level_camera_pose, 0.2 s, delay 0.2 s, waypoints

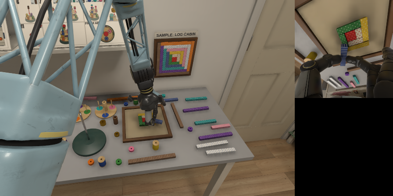R 38 623 597, 21 98 -3, 26 -3 96, 10, tips 0 -19 158, 30 115 165, 0 15 160, -30 114 165. Camera 679, 0 63 78, 100 -1 0
R509656399521598497526497596010t500500500i500500500m500500500r500500500

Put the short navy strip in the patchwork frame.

R506657396523597506500494600007t500501499i500501500m500497499r500499501
